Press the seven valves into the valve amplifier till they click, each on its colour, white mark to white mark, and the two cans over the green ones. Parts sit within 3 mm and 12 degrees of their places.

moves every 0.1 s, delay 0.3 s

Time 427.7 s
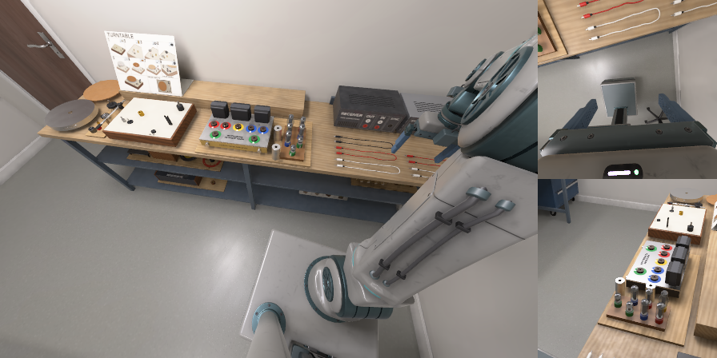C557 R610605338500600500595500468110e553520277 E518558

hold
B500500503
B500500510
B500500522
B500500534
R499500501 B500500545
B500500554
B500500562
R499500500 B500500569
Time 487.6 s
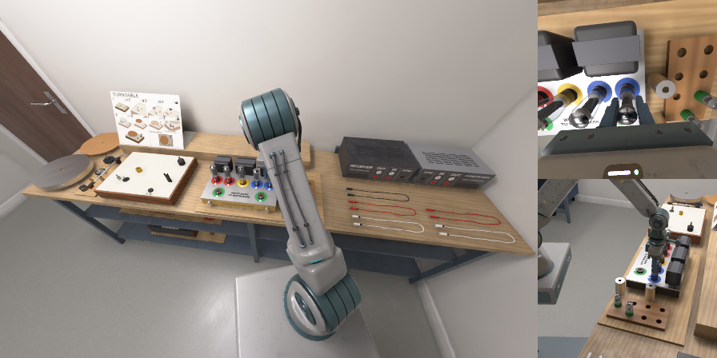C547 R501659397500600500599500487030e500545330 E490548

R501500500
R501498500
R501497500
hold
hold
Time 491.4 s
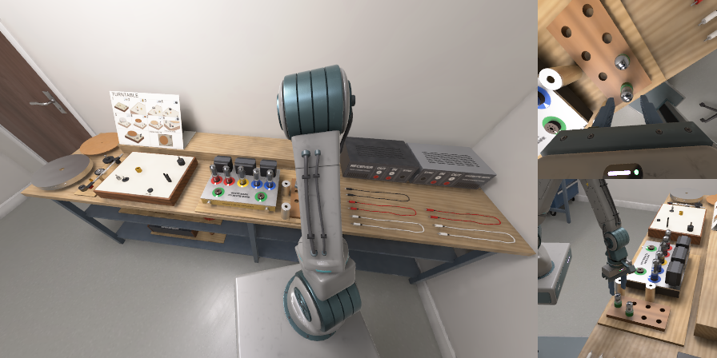C548 R541662364501600501579500439046e517532318 E490548

R501525499
R500516499
R500507499
R500502500
hold
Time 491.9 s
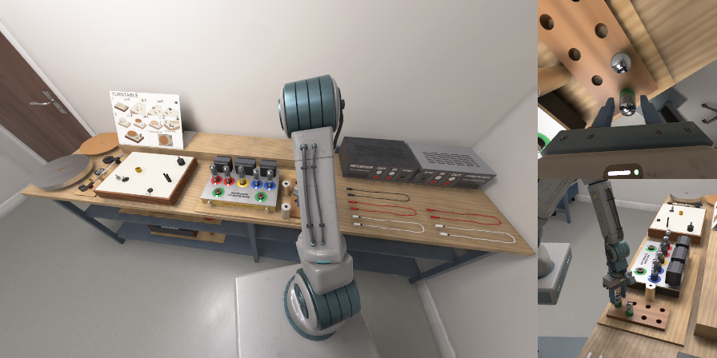C548 R540675363501600500579499439046e518539327 E490548

R500500500500500500470
hold
hold
hold
hold
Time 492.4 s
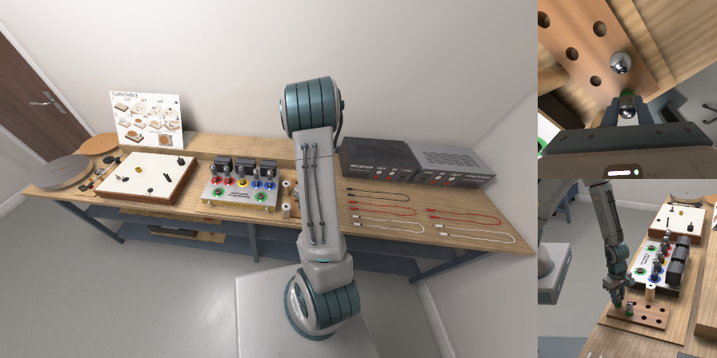C548 R540676364501600500579499439027e519540329 E490548

hold
R500495500
R500487500e494494490
R499474501e491487479
R498463501e492482470
R495453502500498500500e494478462
R488449503500497500500e496478458
R475453506500495500500e495482461
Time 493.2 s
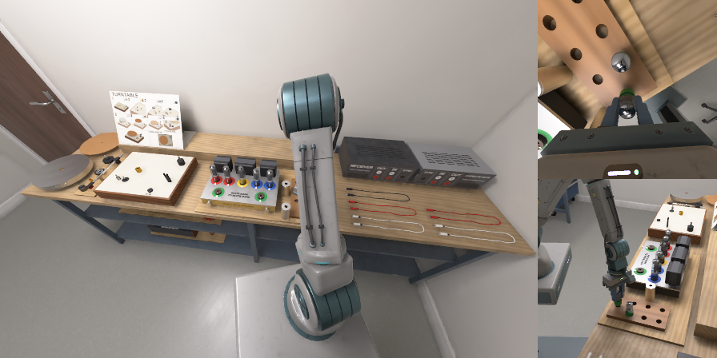C548 R540671363501600500579499439027e517537325 E490548

R462461509500494500500
R452472511500493500500
R447481512500492501500
R444488513500492501500
R443492513500491501500
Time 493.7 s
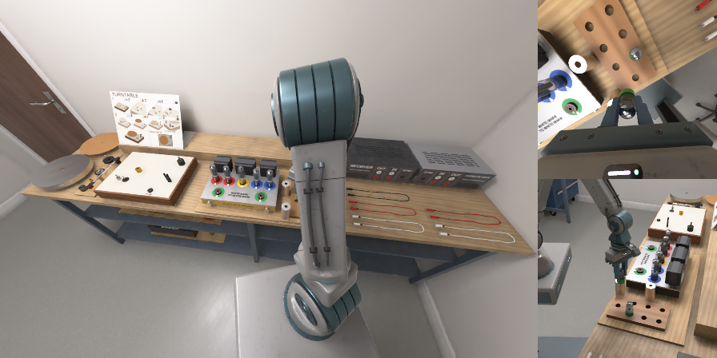C548 R531648366501600500583499444027e514527306 E490548

R442495513500491500500
R442498513500490500500
R443500513500490501500
R443502512500491501500
R443504513500491501500e471516509
